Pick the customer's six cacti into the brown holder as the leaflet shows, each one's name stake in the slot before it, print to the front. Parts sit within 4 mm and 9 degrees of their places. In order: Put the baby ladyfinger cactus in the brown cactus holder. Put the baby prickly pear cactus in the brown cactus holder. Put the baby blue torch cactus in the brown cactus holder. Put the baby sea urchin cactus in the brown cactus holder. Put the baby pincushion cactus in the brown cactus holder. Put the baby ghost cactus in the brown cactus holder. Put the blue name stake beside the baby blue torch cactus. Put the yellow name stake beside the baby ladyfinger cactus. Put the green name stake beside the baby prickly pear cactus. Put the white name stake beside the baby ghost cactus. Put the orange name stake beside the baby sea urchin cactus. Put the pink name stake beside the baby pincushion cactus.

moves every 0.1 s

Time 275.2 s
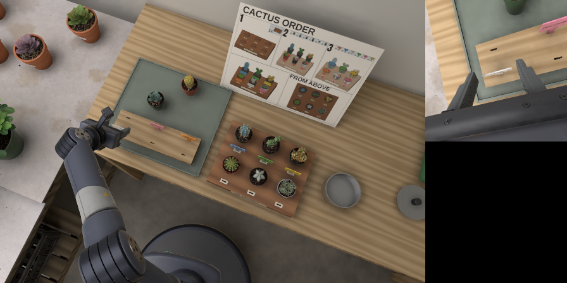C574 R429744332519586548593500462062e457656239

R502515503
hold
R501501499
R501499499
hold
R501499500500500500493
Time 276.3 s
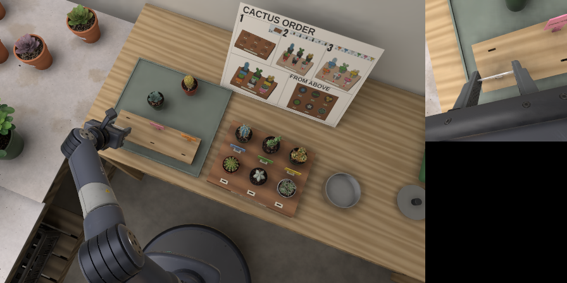C574 R430749333519586548593500462050e456658241

hold
hold
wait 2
R501492500
R501484499
R503475498
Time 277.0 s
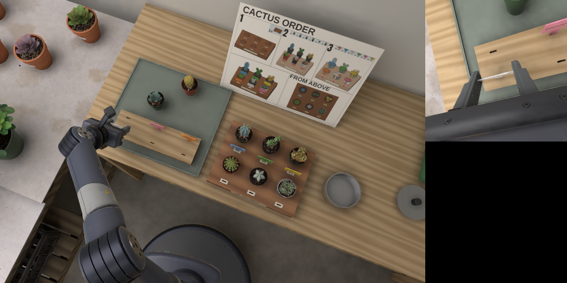C574 R430744333519586548593500462049e457657239

R508469496
R522469489
R536474482501500500500
R545481478
R548486476500501500500
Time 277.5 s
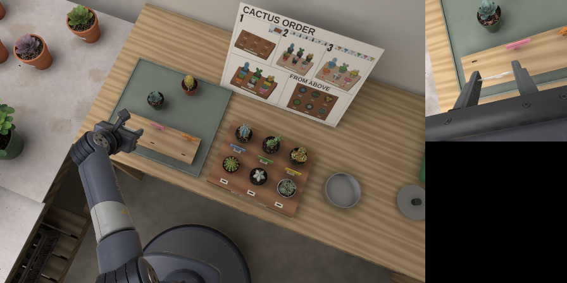C574 R446731325519585549593501462049e467650227

R549490476
R550493476
R550495476500501499500
R549495476
R550496476501501500500
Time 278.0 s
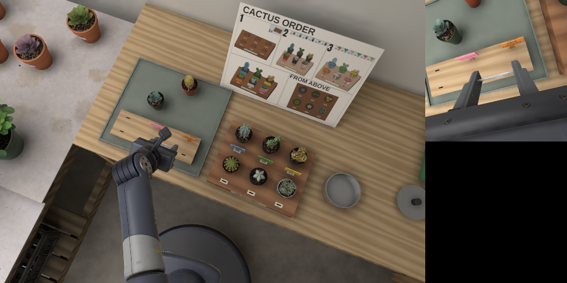C574 R470728313519585548592501462049e477646208

R549497476
R550498476500501499500
R550499476
R550500476500501499500
R550501476
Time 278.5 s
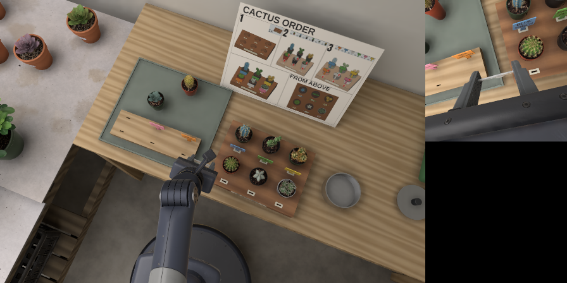C574 R499727298520585549592501461049e478646192

R550502477
R550503476500501499500
R550505476
R549508477
R545514480500501500500
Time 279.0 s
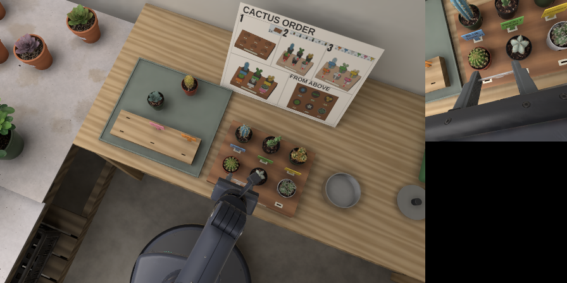C574 R524730285520584550592502460049e472647189

R539520482
R525521488
R511517496500501499500
R502510499
hold
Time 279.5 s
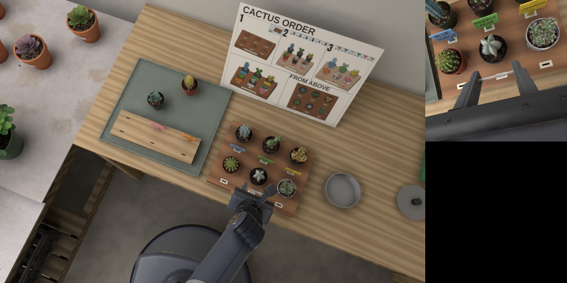C574 R533738280521584550591502459049e474646195

R500500500
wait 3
R500500501
hold
hold
R500500500
hold
hold
R500501500
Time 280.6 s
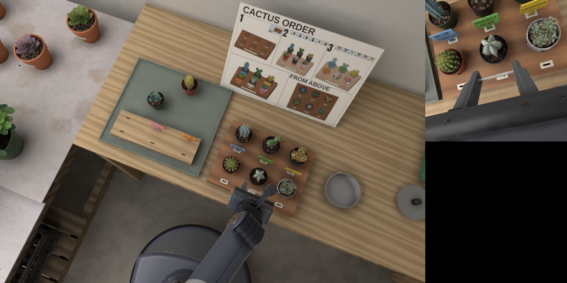C574 R533738281521584550591502459049e474646196

R500502500500500499500
R500503501501500499500
R501504501501501499500
R501505500
R500505500500500499500
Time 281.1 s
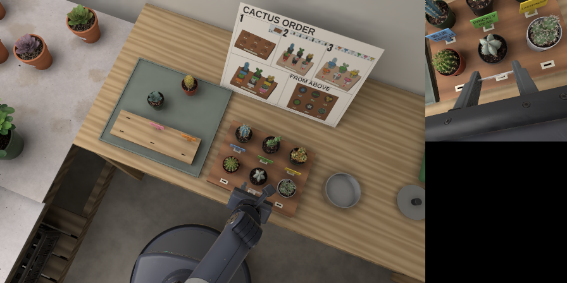C574 R533741281523584550591500458049e475646196

R500505500
R500505500
R501505500
R501505499
R500505499
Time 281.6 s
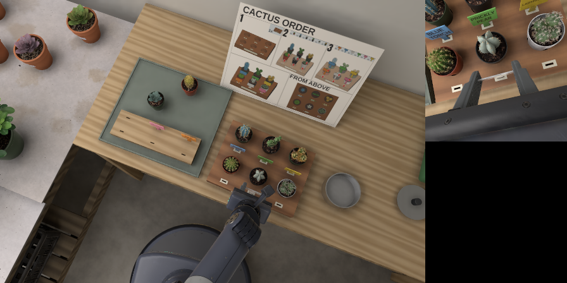C574 R533743281523583550591500459049e476646198

R500505500
R500505500
R500505500
R500505500
R500505500
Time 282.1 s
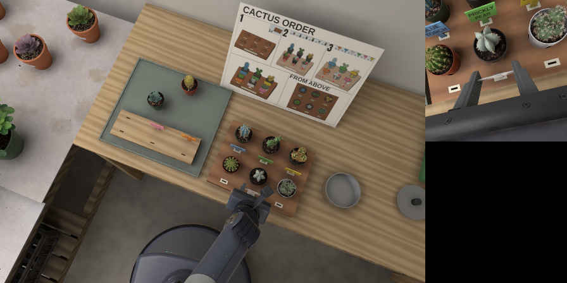C574 R533746281523583550591500459049e477646199

R501505500
R501505500
R500504500
R500503500
R500502500
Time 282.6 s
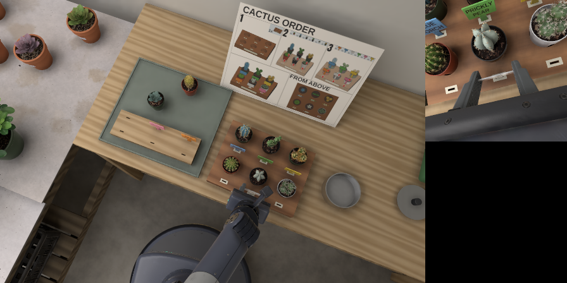C574 R533748281523583550591500459049e478646201

hold
hold
R500500500500500500513
hold
hold
hold
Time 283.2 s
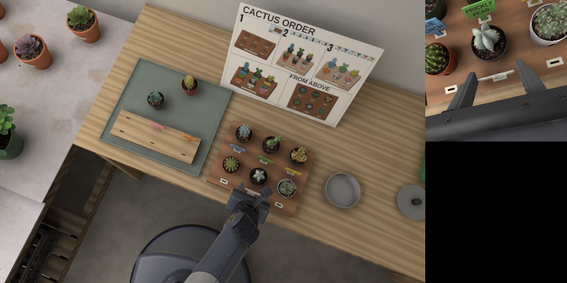C574 R533749281523583550591500459062e478646201

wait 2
R497497493
R492493487
R479486484
R467481486499499501500
R460480500
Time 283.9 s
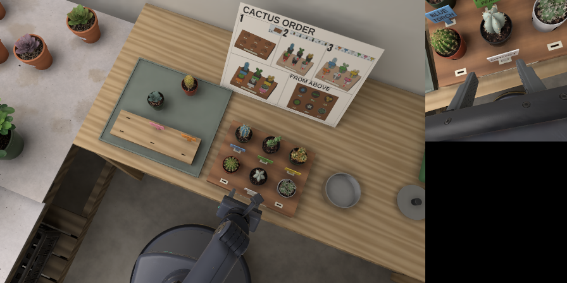C574 R524743275523584550591500459062e470647189

R457483518499499501500
R459486532499499501500
R462488540499499501500
R464490543499498502500
R465492544499498502500
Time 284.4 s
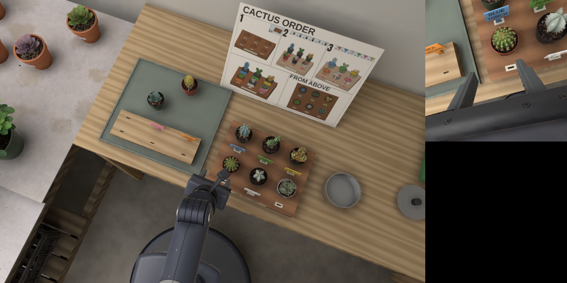C574 R504735292521585549592500460062e476646190

R466494545499499501500
R466495545499499501500
R467498543499498501500
R470502539
R480507527500499501500
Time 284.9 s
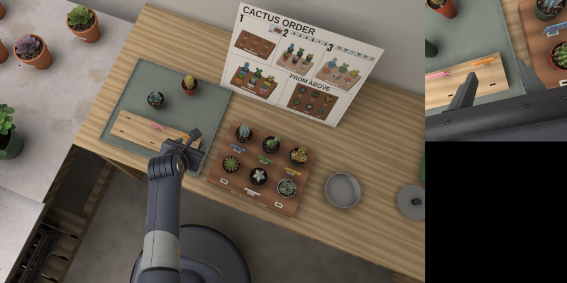C574 R488734313520586547592499462062e478646211

R489509515
R496506505
hold
R501500499
hold
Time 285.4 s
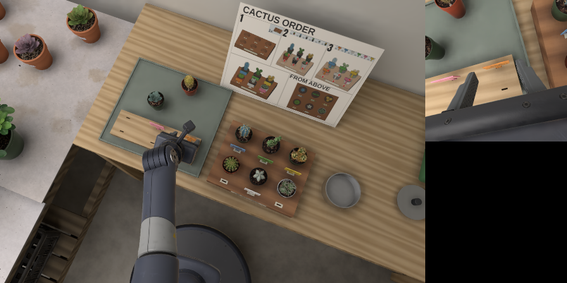C574 R483737319519586547593500462062e478647216

hold
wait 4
R501502501
R502505504
R503511508
R504516511
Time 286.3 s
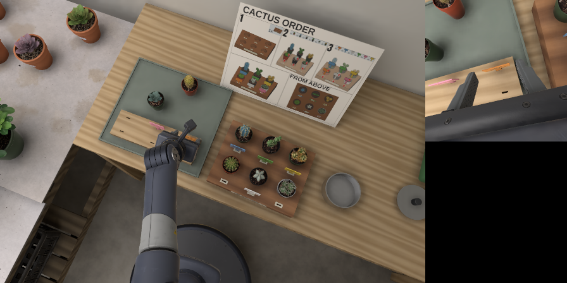C574 R484738320519586547593500462062e478647219

R503520509
R502521506
R502516503
R501510501
hold
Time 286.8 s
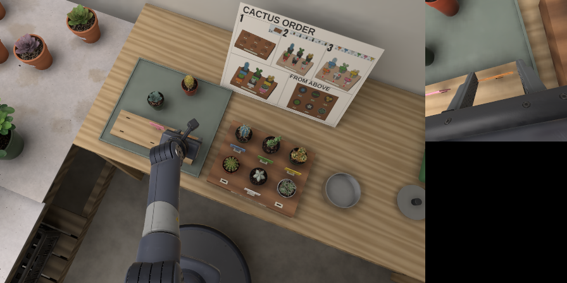C574 R485748324519586547593500462062e478649227

hold
hold
hold
R501500499499500500493
hold
hold
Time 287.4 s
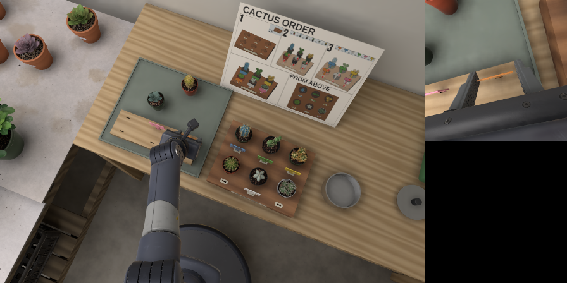C574 R485749324519586546593500462058e478649227

R500499500500500500493
hold
R501499500501500500493
hold
hold
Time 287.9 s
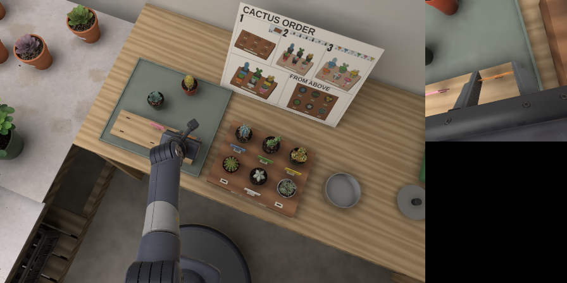C574 R485749324519586547593500462049e478649227

hold
hold
R501492500500500500500
R501484499
R502475497
R506470493
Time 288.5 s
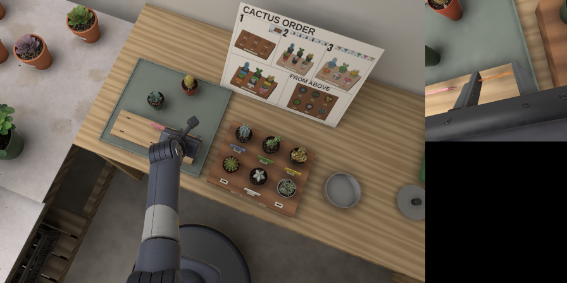C574 R486741324519586547593500463049e478648223

R516470481
R525474469501501500500
R531480461501502500500
R534486459
R535492458500502500500
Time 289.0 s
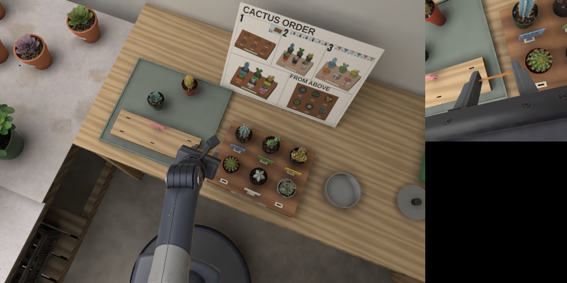C574 R498730308519586548592501461049e479646202

R534498459501502499500
R531509463
R525520471500501500500
R515523483500501500500
R506519494
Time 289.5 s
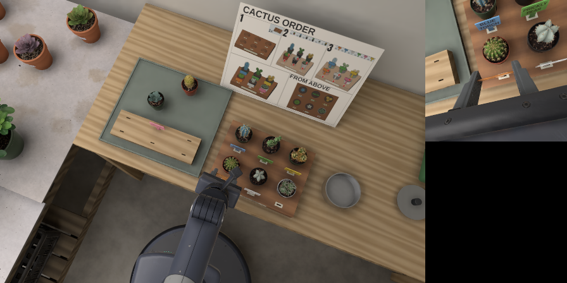C574 R512736290520585549591502459049e475646191

R502511499
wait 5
R500500500
hold
R500500500
hold
hold
R500501500
R500502500501500499500
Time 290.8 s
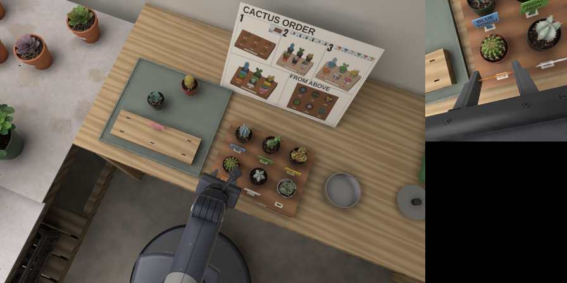C574 R512739290521585548591501459049e476646193

R500503500
R500504499501501499500
R501505499
R501505500
R501505500
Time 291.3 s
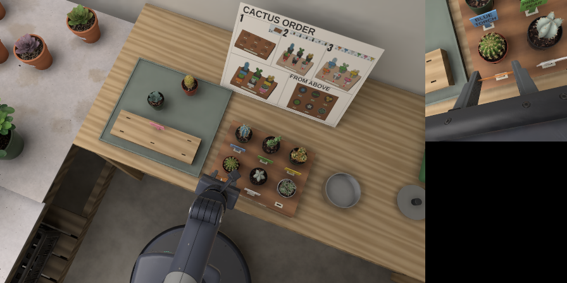C574 R512741290522584549591500458049e476646194

R500505500
R500504500
R500504500
R501505500
R501505500
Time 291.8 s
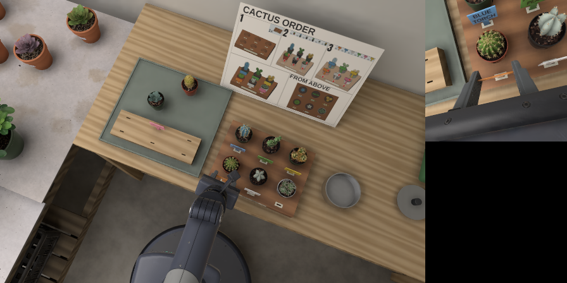C574 R512744290522584549591500458049e477646195

R500505500
R500505499
R500505499
R500505500
R500505500
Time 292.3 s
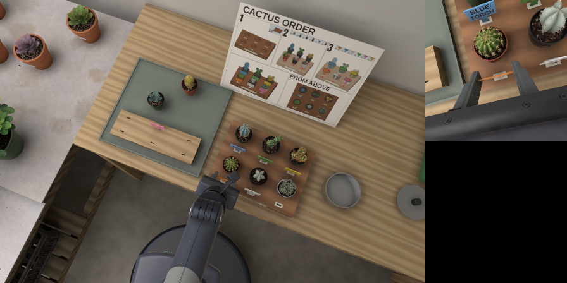C574 R512746290522584549591500458049e477646197

R500505500
R500504500
R500503500
R500502500
hold
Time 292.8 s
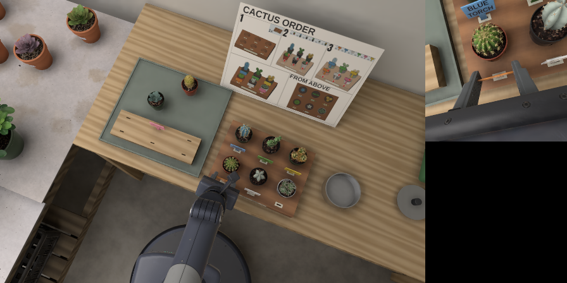C574 R512748290522584549591500458049e478646199

hold
hold
R500500500500500500513
hold
hold
hold
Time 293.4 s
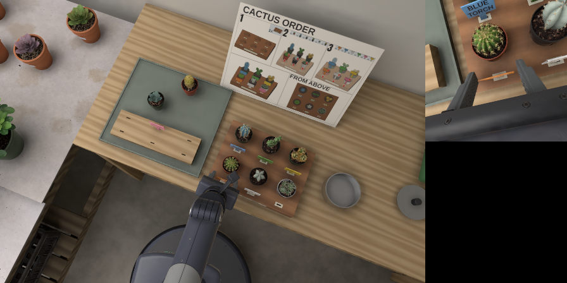C574 R512749290522584549591500458062e478646199

hold
hold
R498497494
R493494488
R481489482
R470484481500499500500
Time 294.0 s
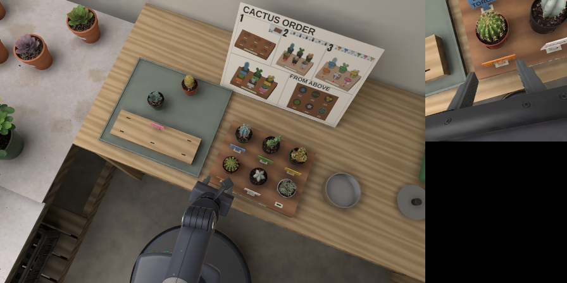C574 R506745285523584549591500458062e476646191

R461484492
R455486507499499501500
R454489520
R456491527499499501500
R459493532499498501500
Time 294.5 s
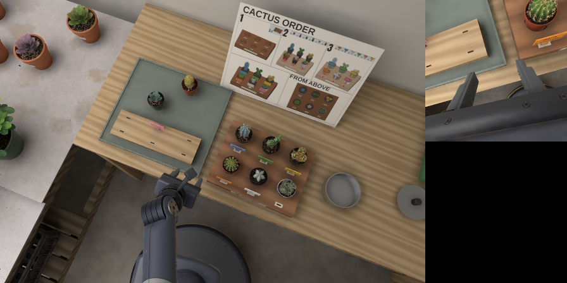C574 R483738292522584549592499460062e480646189

R460495535
R462496537500499501500
R463496538500499501500
R466496539500498501500
R468497540
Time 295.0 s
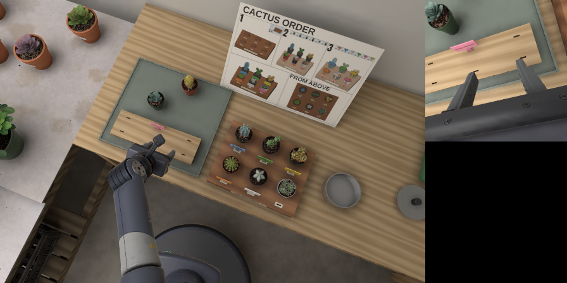C574 R464736313520585549592500462062e476646211

R475499541500499501500
R482501540
R492502530500499500500
R499502519
R502500509
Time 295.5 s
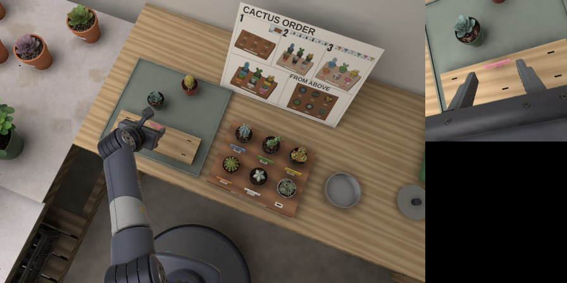C574 R457737329520585548593499463062e470650228

hold
hold
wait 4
R501499498
hold
hold
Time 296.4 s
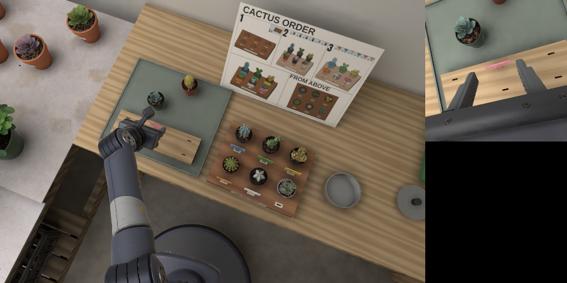C574 R457737329520585548593500463062e470650228

hold
R502504503
R504510507
R505518510
R506524511
R505522508
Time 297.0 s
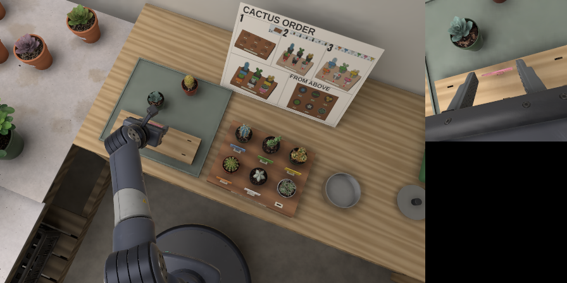C574 R459744334520585548593500463062e469652234

R502515503
R501507500
hold
hold
R500499499
R500499499500500501493
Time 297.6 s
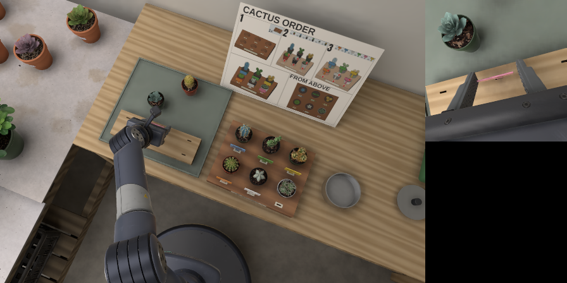C574 R460749335519585548593500463062e469653237

hold
hold
R501499499500500500493
hold
R501500499500500500493
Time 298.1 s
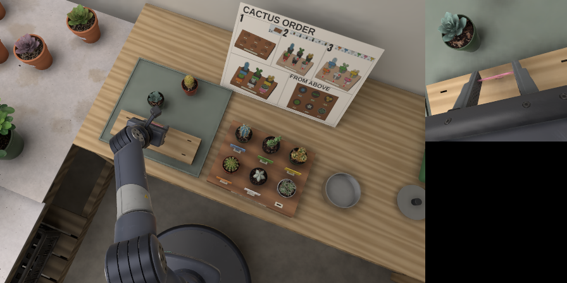C574 R460749334519585548593500463050e469653237

hold
hold
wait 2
R500492500
R501484499
R503474498
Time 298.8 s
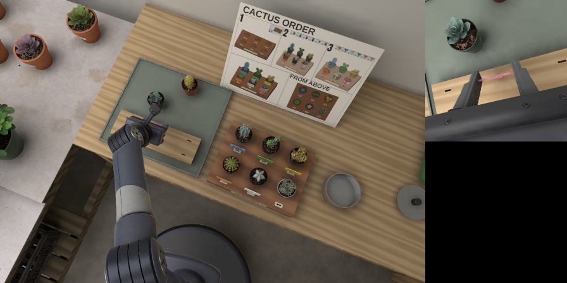C574 R460745334519586548593500463049e469653235

R508469495
R520469487
R534473478501501500500
R542478472
R545483471
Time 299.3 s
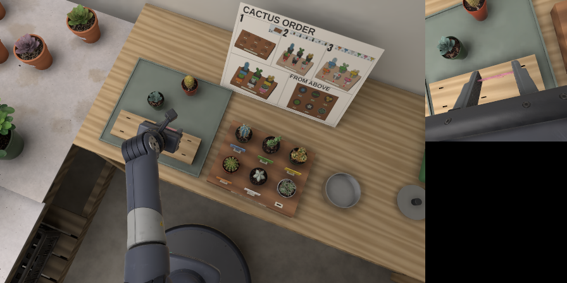C574 R475730324519585549593501463049e475648220

R545488471500501499500
R546491470
R546493470
R547494470500501500500
R547495470
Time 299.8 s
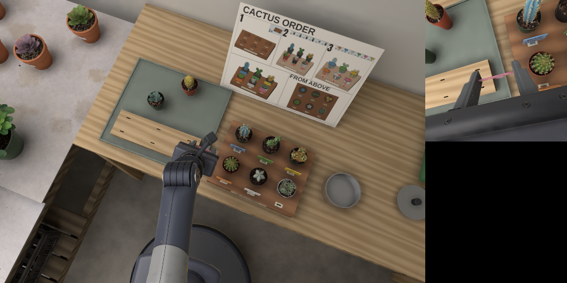C574 R499726308519585549592502462049e479646202

R546495470500501499500
R547496470
R547498470500501499500
R547499470
R547500470500502499500
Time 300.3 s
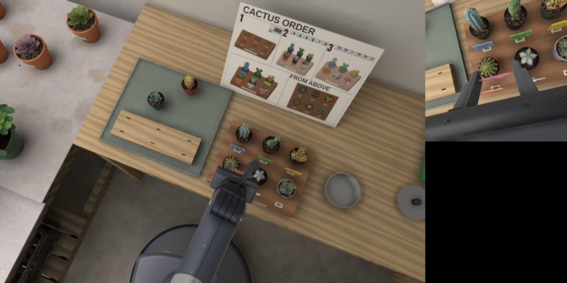C574 R524724291520584550592502461049e474646192

R547502471
R546504470
R546508470
R545513472
R540522476
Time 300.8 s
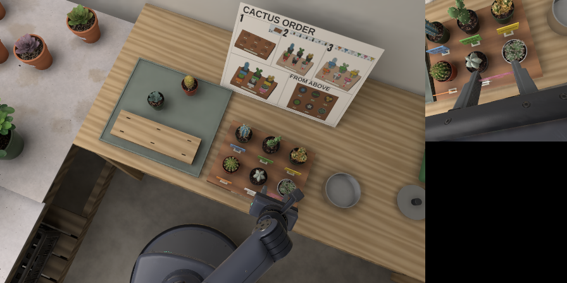C574 R548728275520584550592502460049e474646197

R532529480
R518527488
R507520496500501500500
R501510499
R500503500
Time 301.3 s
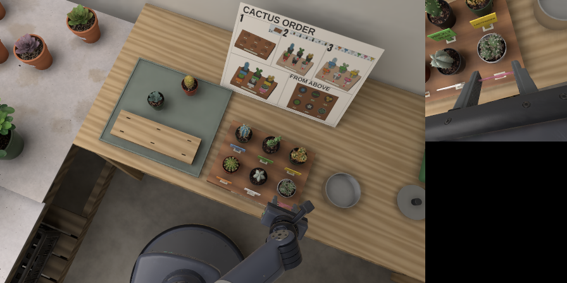C574 R554739271521584550591502459049e481646203

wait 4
R500500501
hold
hold
R500500500
hold
hold
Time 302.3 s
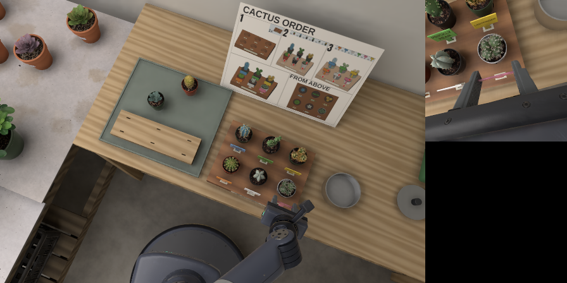C574 R554739271521584550591502459049e481646203

R499501501500500499500
R499503501
R499504501501501499500
R500505501
R500505501501500499500
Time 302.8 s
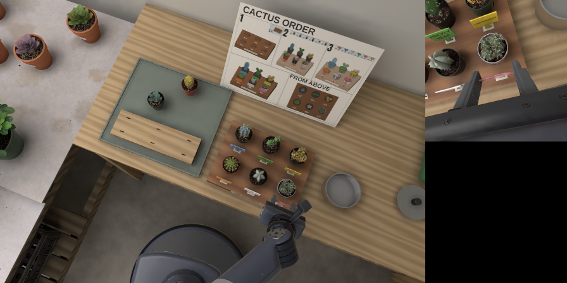C574 R554741272522583551591501459049e481646203

R500505501
R500505500
R500505499
R500505499
R500506500
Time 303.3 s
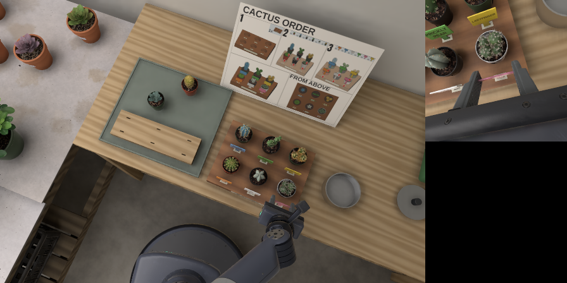C574 R554744272523583551591500459049e483646204

R500506500
R500505500
R500505500
R500505500
R500505500
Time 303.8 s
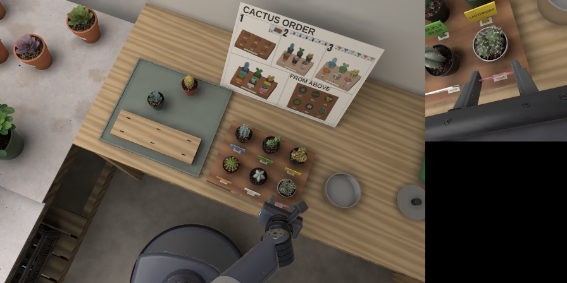C574 R554747272523583551591500459049e485646205

R500505500
R500504500
R500503500
R500502500
hold
hold
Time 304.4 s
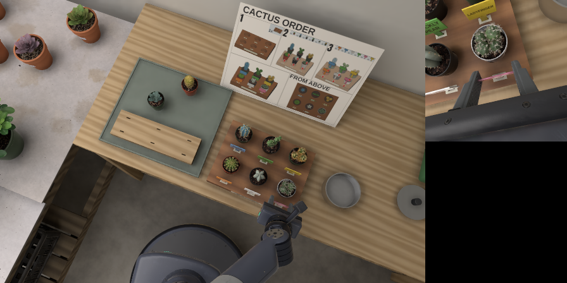C574 R554748272523583551591500459049e486646206

R500500500500500500513
hold
hold
hold
hold
hold
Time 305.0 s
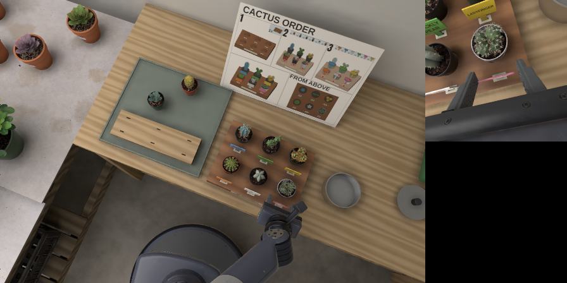C574 R554749272523583551591500459062e486646206

R500494498
R498486495
R496474490
R494465486
R491461480
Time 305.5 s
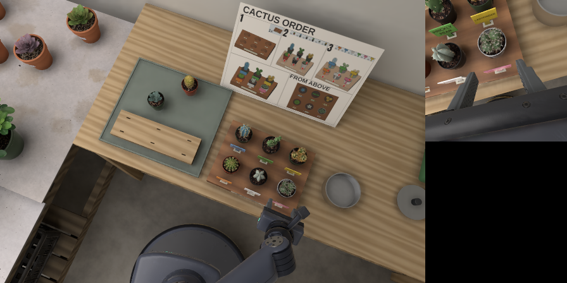C574 R552736267523583551591500459062e477646200

R489461474
R488464472
R488468474
R491477481
R495486488
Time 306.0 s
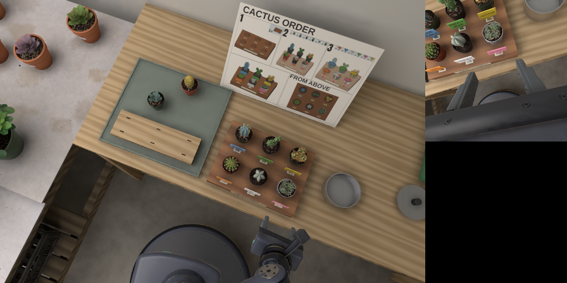C574 R546720255523583551591500458062e458648192

R498494495
R500498499
hold
hold
hold
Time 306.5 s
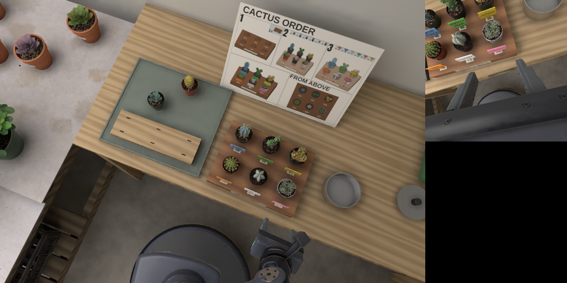C574 R545719254523583551591500459062e456649192

hold
hold
hold
hold
hold
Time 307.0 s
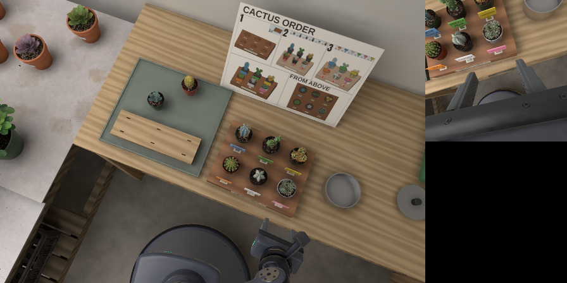C574 R545719254523583551591500459062e457649192

done
